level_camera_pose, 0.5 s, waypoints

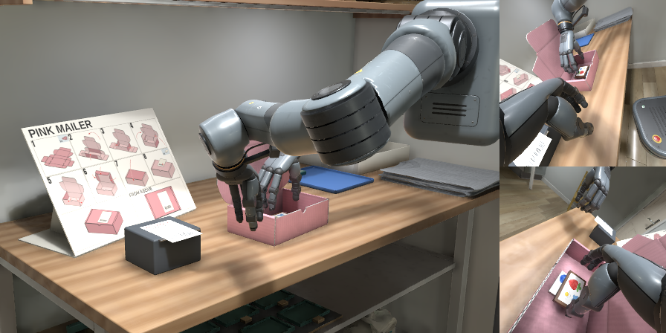R 86 415 1406, 1 100 0, -69 1 -72, 85, tips 17 -4 124, 28 97 125, 6 97 124, -17 97 121. L 14 378 1142, 18 98 -1, -8 0 -100, 31, tips 17 -23 124, 26 -71 125, 6 -71 125, -15 -71 121. Base. Camera 1292, 0 23 97, 100 -1 0
R521604601501600500431501428085t500500500i500500500m500500500r500500500 L503595535518598499492500400031t500500500i500500500m500500500r500500500 B500500500

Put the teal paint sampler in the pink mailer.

R533596611500600500423500437061t500512500i499486500m500486500r501486500
